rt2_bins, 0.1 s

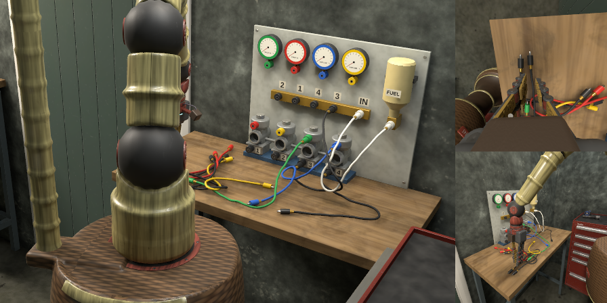R 596 124 44, 2 6 -100, 92 -38 -1, 20. Base. Camera -915 -298 746, 91 15 -39, 18 -98 3

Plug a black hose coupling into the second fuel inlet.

0 129 129 123 127 127 128 210 128 128 128
